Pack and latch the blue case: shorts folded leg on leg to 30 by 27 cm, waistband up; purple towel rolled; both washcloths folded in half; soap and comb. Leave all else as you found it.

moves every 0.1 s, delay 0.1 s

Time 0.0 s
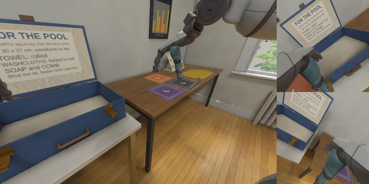C526 R533532368501600501441500581119t521486652i530630654m506630655e650493294 L403540307500600499558500419119t522514652i530370654m506370654e352521199 E464526

hold
E509500
E533500
E566499
E602499
E629498
E643498
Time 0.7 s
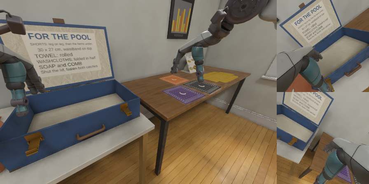C526 R561532358501600501459500591119t521486652i530630654m506630655e660493263 L421540325500600500541500409119t522514652i530370654m506370654e349521229 E475526

E642498
E626499
E597499
E559500
hold
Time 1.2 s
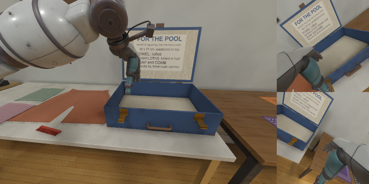C526 R629532291501600500525500597119t521486652i530630654m506630655e647494154 L500540352500600500474500403119t522514652i530370654m506370654e383521323 E514526

hold
hold
hold
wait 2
E503500
E521500
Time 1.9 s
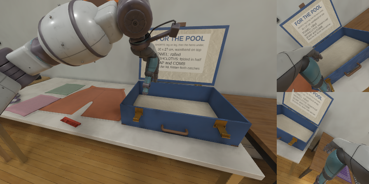C526 R635532277501600500535500594119t521486652i530630654m506630655e639494140 L512540352500600500465500406119t522514652i530370654m506370654e393521334 E520526

E551500
E586500
E614500
E627500
E621500
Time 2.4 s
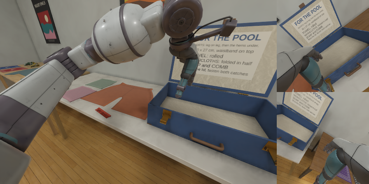C526 R644532229501600500564500577119t521486652i530630654m506630655e601494098 L553540340500600500436500423119t522514652i530370654m506370654e435521364 E540526

E596500
E560500
hold
hold
hold
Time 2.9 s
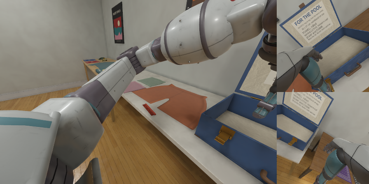C526 R633532173501600499589500546119t521486652i530630654m506630655e543494069 L593540311500600500411500455119t522514652i530370654m506370654e493521378 E563526

hold
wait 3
R500496500e502501499 L500496500e504504500
R499491500e504500497 L499490500e508507499
R499484500e505496497 L499484500e509505498
R500479499e505491497 L499480499e509501497
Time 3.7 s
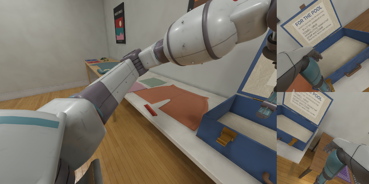C526 R633532172501600499589500545119t521486652i530630654m506630655e543496068 L594540310500600500410500455119t522514652i530370654m506370654e496525378 E563526

R500475499e504486498 L500476499e510497496
R500474500e503483499 L500474499e509493495
R499478501e502484499 L500478500e506491496
R500482500e502486498 L500481501e503490497
R500481500e501485498 L500481500e503489497
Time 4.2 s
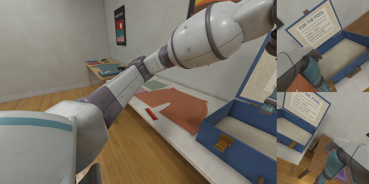C526 R635529173501600499589500545119t521486652i530630654m506630655e547499069 L596538311500600500411500455119t522514652i530370654m506370654e503533377 E563526

R500480500e501484499 L500480500e503489497
R500480500500500499500e500484499 L500481500e503489497
R500481500e500484499 L500480500500500499500e502488497
R500482500e500484499 L500482500e502488497
R500482500e501484499 L500482500e502488497
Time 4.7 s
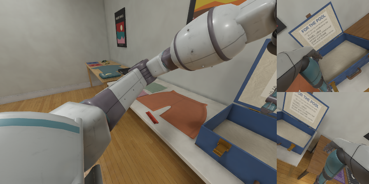C526 R637529174502600499589499545119t521486652i530630654m506630655e550500070 L598537312500600500410500455119t522514652i530370654m506370654e507536377 E563526

R500481500e501483499 L500482500e503487497
R500478500e500481499 L500479500e504486496
R500480500e500481500 L500479500e503486496
R500482500e500482499 L500481500e502486497
R500481500e500481499 L500481500e502486496
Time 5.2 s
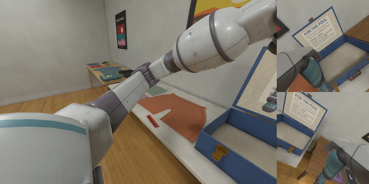C526 R639529175502600499589499545119t521486652i530630654m506630655e552502071 L600537313501600500410501456119t522514652i530370654m506370654e510540376 E563526

R500478500e500480499 L500479500e502485496
R500479500e500479499 L500479500e502485496
R500480500e500479499 L500480500e502485495
R500479500e500477499 L500480500e502486495
R501480500e500477499 L500481500e502487494
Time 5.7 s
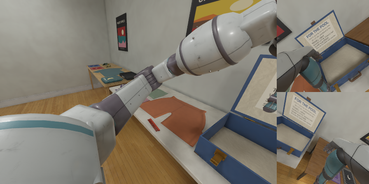C526 R642531177502600499589499545119t521486652i530630654m506630655e555503072 L603539315500600500410500456119t522514652i530370654m506370654e513545376 E563526

R501485500e500478499 L501485500e500490494
R501492501500500501500e501484499 L501492500500500501500e501496495
R501498501e502493500 L501498501e504504495
Re502501500 L501503501
R501500500
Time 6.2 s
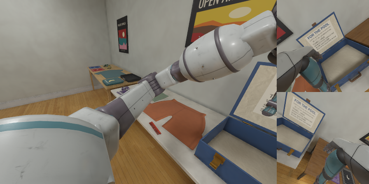C526 R646536179500600499589500545119t521486652i530630654m506630655e559503073 L607544317500600500410500456119t522514652i530370654m506370654e518551375 E563526

hold
hold
hold
hold
B500502500
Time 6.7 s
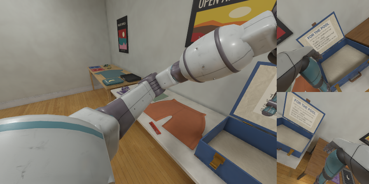C526 R646535179501600499589500545119t521486652i530630654m506630655e559504073 L607543317500600500410500456119t522514652i530370654m506370654e518552375 E563526

B500504500
B500507501
B500509501
B500512501
B500515501
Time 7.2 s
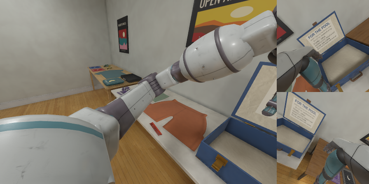C526 R646535179501600499589500545119t521486652i530630654m506630655e559504073 L607543317500600500410500455119t522514652i530370654m506370654e518552375 E563526

B499517501
B499519502
B499522502
B500524502
B500526502
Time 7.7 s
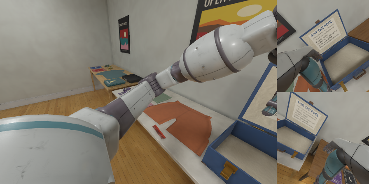C526 R646535179501600499589500545119t521486652i530630654m506630655e560504072 L607543317500600500410500455119t522514652i530370654m506370654e518552374 E563526

B500528502
B499530502
B499532502
B499533503
B500535503
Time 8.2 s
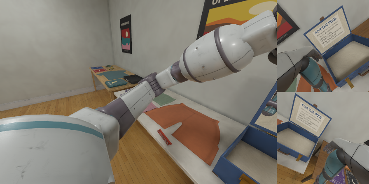C526 R646535179501600499589500545119t521486652i530630654m506630655e560504072 L607543317500600500410500455119t522514652i530370654m506370654e519552373 E563526

B500537503
B499538503
B499539503
B499540503
B499541503
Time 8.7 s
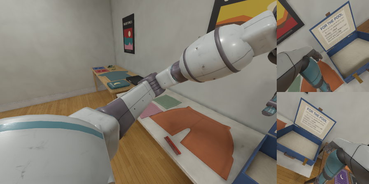C526 R646535179501600499589500545119t521486652i530630654m506630655e560504071 L607543317500600500410500455119t522514652i530370654m506370654e519552373 E563526

B499542504
B499543504
B499543504
B499543503
B499544503
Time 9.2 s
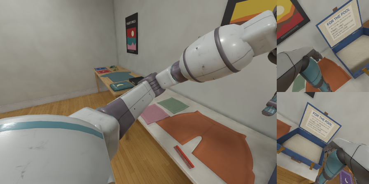C526 R646535179501600499589500545119t521486652i530630654m506630655e560504071 L607543317500600500410500455119t522514652i530370654m506370654e519552373 E563526

B499544503
B499543504
B499543504
B500543504
B500542503
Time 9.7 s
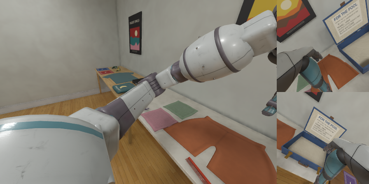C526 R646535179501600499589500545119t521486652i530630654m506630655e560504071 L607543317500600500410500455119t522514652i530370654m506370654e519552373 E563526

B499541503
B499540503
B499539503
B499538503
B499536503
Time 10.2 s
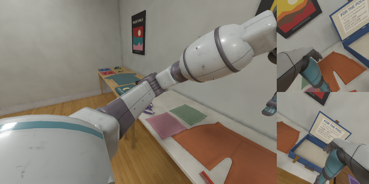C526 R646535179501600499589500545119t521486652i530630654m506630655e560504071 L607543317500600500410500455119t522514652i530370654m506370654e519552373 E563526

B499535503
B500533503
B500532502
B500530502
B499528502
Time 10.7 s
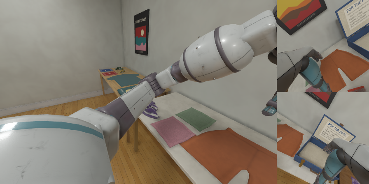C526 R646535179501600499589500545119t521486652i530630654m506630655e560504072 L607543317500600500410500455119t522514652i530370654m506370654e519552373 E563526

B499525503
B499523502
B500521502
B500519501
B500517501
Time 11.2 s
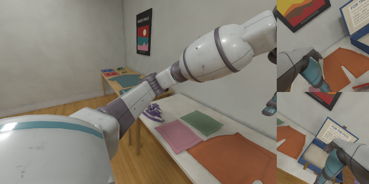C526 R646535179501600499589500545119t521486652i530630654m506630655e560504072 L607543317500600500410500456119t522514652i530370654m506370654e519552374 E563526

B500515501
L500500499 B500512501
B500509501
B499506501
B499504500
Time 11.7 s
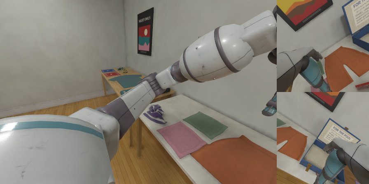C526 R646535179501600499589500545119t521486652i530630654m506630655e560504073 L607543317500600500410500455119t522514652i530370654m506370654e518552374 E563526

hold
hold
hold
hold
E490503
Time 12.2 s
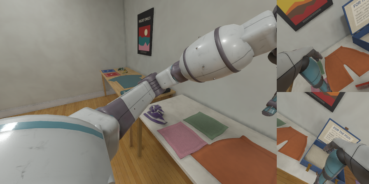C526 R646535179501600499589500545119t521486652i530630654m506630655e559504073 L607543317500600500410500456119t522514652i530370654m506370654e518552375 E563526

E466509
E432518
E397528
E369536
E353540
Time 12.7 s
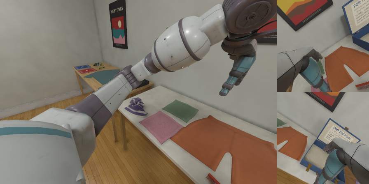C530 R653533220501600500574500568119t521486652i530630654m506630655e599502095 L579542343500600500426500433119t522514652i530370654m506370654e477550375 E547530

E349541
E359538
E383532
E417523
hold
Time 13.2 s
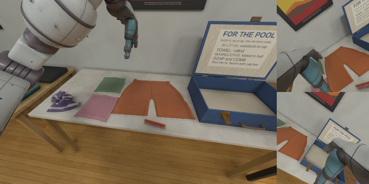C541 R621529324501600500511500599119t521486652i530630654m506630655e661498194 L485538368500600500488500401119t522514652i530370654m506370654e387546326 E507541

hold
hold
hold
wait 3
E500507
E500529
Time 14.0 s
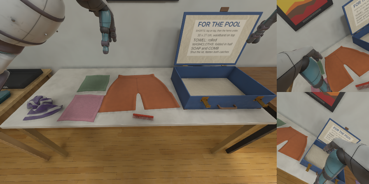C543 R610528338501600500500500600119t521486652i530630654m506630655e664497213 L469537366500600500499500400119t522514652i530370654m506370654e377545313 E500543

E500560
E500586
E500594
E500577
hold
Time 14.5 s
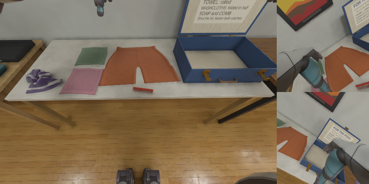C559 R610523341501600500500500600119t521486652i530630654m506630655e664492217 L469532369500600500499500400119t522514652i530370654m506370654e377540316 E500559

hold
hold
hold
hold
hold
hold
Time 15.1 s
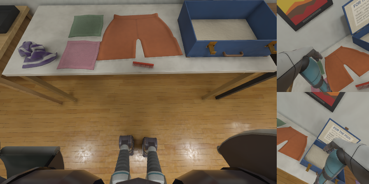C569 R610521344501600500500500600119t521486652i530630654m506630655e664490219 L469529372500600500499500400119t522514652i530370654m506370654e377537319 E500569

B502501500
B511503500
B525506500
B539509500
B551512500
B559515500
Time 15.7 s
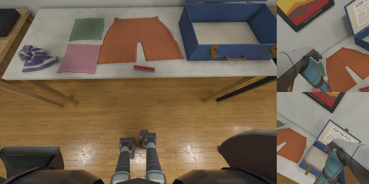C568 R610520344501600501500499600119t521486652i530630654m506630655e665490219 L469529372500600501499501400119t522514652i530370654m506370654e377538318 E500569

B564516501
B564516501
B561515500
B554513500
B545511500
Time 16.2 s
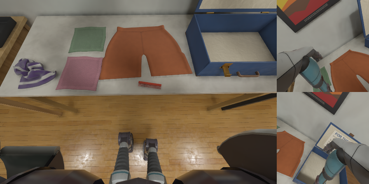C569 R610521344501600500500500600119t521486652i530630654m506630655e665489216 L469529372500600500499500400119t522514652i530370654m506370654e378537316 E500569

B533508500
B519505500
hold
hold
hold
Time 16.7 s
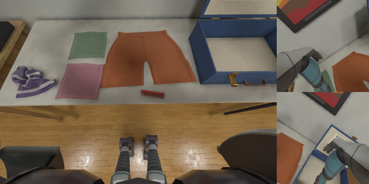C569 R610521344501600500500500600119t521486652i530630654m506630655e664489219 L469530372500600499499499400119t522514652i530370654m506370654e377537318 E500569

hold
hold
hold
hold
hold
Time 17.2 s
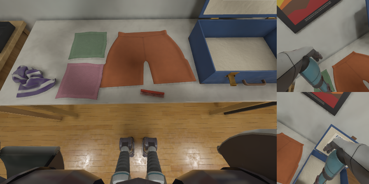C569 R610521344501600500500500600119t521486652i530630654m506630655e664490219 L469529372500600500499500400119t522514652i530370654m506370654e377537319 E500569

hold
hold
E500499
E500486
E500463
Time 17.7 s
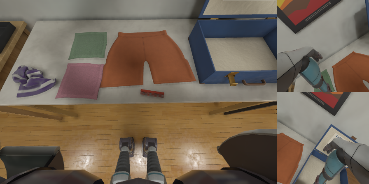C569 R610521344501600500500500600119t521486652i530630654m506630655e664490219 L469529372500600500499500400119t522514652i530370654m506370654e377537319 E500569

E500444
E500442
E500459
hold
hold
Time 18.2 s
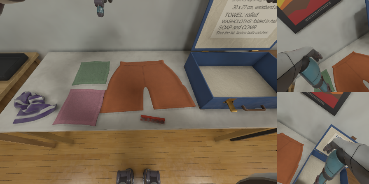C555 R610524340501600500500500600119t521486652i530630654m506630655e664493216 L469533368500600500499500400119t522514652i530370654m506370654e377541316 E500555

hold
hold
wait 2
R497504499t500501500i500499500 L506503505t500499500i500501500e500493500
R493510498t500506502i500496501m500498500 L513507510t500494501i500504501m500502500e501486501
R489517497500499501500t500501500i500499500m500499500 L520513516500499500500t500499500i500501500m500501500e504481503
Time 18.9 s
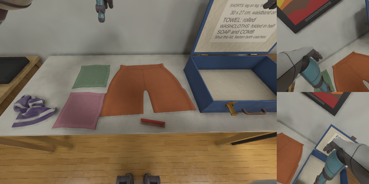C554 R609525340501600500500500600119t521487652i530629654m506630655e664494215 L470534369500600500499500400119t522513652i530371654m506370654e377541315 E500554

R487523496t500502501i500498501m500495500 L526518521t500498501i500502501m500505500e509480506
R484527495500499501500t500503500i500497500m500495500 L531521525t500498500i500503500m500505500e517488511
R483529495500499501500t500505501i500494501m500495500 L534523527501499500500t500495501i500506501m500505500e524500516
R482531495500499502500t500505500m500495500 L535526528t500494500m500505500e529509518
R483532495t500505501m500498500 L534528528500499499500t500495501m500502500e529511517
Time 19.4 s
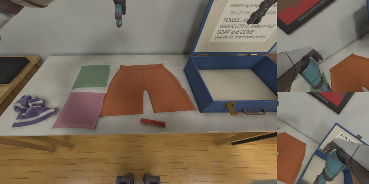C554 R602536338500600501499499600111t521493653i530623655m506625654e666498216 L483542379499600499500499400111t522508653i530377655m506376654e383534320 E500554

R484531495500499501500t500516502i500491501m500495500 L533527527501499499500t500484502i500509501m500506500
R485533494500499501500t500501500i500498500m500498500 L532529525t500498500i500501500m500502500
R485533494500499502500t500501499i500498499m500495500 L532529525501499500500t500499499i500502499m500505500
R486534495500499502500t500497498i500498499m500495500 L532530524t500502499i500502499m500505500
R488534496t500501499i500498499m500495500 L532531524501499499500t500498499i500507499m500505500
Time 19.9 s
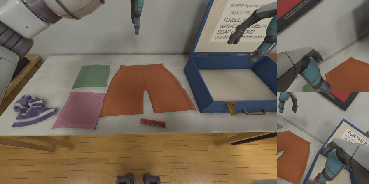C554 R594553335498600500497500600098t521500654i530618655m506619654e668505218 L499556393499600499502499400098t522499654i530382655m506381654e398540328 E500554

R489535496500499501500t500504500i500495500m500495500 L530532524501498499500t500496500i500504500m500505500e528512510
R489535496500499501500t500506500i500495500m500495500 L529533523t500496500i500505500m500505500
R490536496500498502500i500494500m500495500 L528531522501499500500t499495500i500506500m500505500
R493536496t500505500i500495500m500495500 L528533522501499500500i500505500m500505500
R494536497t500505500i500495500m500495500 L528534521t500495500i500505500m500505500
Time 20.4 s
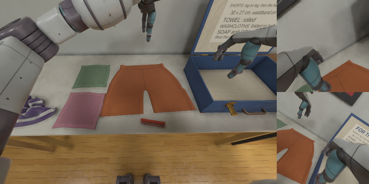C554 R588571333496600500495500600085t522506653i530611655m506611654e670514221 L514572404500600499505499400085t522495653i530390655m506389654e413546333 E500554

R495537497500499501500t500505500i500495500m500495500 L527535521501499500500t500496500i500505500m500505500e528514505
R495537497t500505500i500495500m500495500 L526535520501499499500t500495500i500505500m500505500e527513504
R497536497500499501500t500505500i500495500m500495500 L525535519t500496500i500505500m500505500e528513504
R498538497t500504500i500495500m500495500 L524536519501499499500t500496500i500505500m500505500
R499538498500499499500t500504500i500495500m500495500 L524536519t500496500m500505500
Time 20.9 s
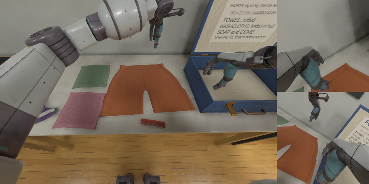C554 R586589332494600500493500600070t522512653i530603655m506603654e671523223 L527589415500600499506499400070t521488653i530398655m506397654e428552335 E500554

R500539498501500498500t500504500m500496500 L524538518t500496500
R500540498501500497500t500508500i500495500 L523539517t500496500i500501500
R500541497500500497500t501515499i500491499m500495499 L522540516t500494500i500505500m500502500e529514499
R500541497500500496500t500501500i500499500m500499500 L521542516t500499500i500501500m500501500e529514498
R500542498500500496500 L520542516501500500500e531515497
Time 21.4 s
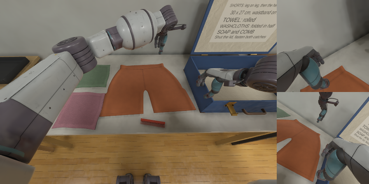C554 R586609331497600500493500600053t522522653i530595654m506597654e672536225 L538608424500600499507499400060t521482653i530402655m506402654e443560336 E500554

R500543498500500497500 L520545515t500500499i500499500e532518495
R500543498500500497500t500498500i500501500m499500500 L519544514t500499500m500501500e532517494
R501539499500500497500m500499500 L517541513t500497500i500503500e530512495
R501536498500500497500 L515538511t500499500i500501500e528505496
R501528499 L511530508e523502497
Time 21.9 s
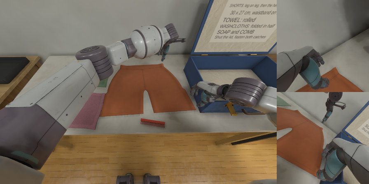C554 R586630330503600499493501600056t522520653i530596654m506597654e670557226 L548629431500600499507499400057t521481653i530404655m506403654e459567333 E500554

R501521499501500498500 L508521506
R501511500 L504512503
hold
hold
hold
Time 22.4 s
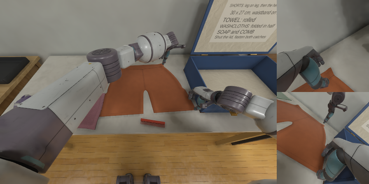C554 R587639330505600500493500600056t522520653i530596654m506596654e669564225 L551639434500600500507500400056t521480653i530404655m506403654e467568332 E500554

hold
R501517499502500501500 L502517501
R501531499505500502500 L504531502
R501529498 L504530501
R502511500
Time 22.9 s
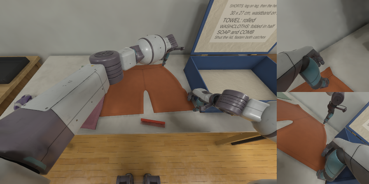C554 R587645330504600503493497600056t522520653i530596654m506596654e669566224 L552645435500600500507500400056t521480653i530404655m506403654e470572331 E500554

R500500500501500500500
R499500499
hold
hold
hold
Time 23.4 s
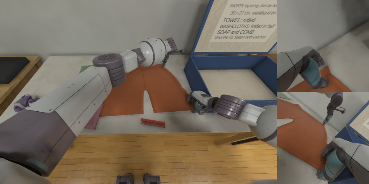C554 R587648330504600505493495600056t522520653i530596654m506596654e669567223 L553647435500600500507500400056t521480653i530404655m506403654e472573330 E500554

R500500501
R500500501 L500500500
R500500501
L501501501
hold
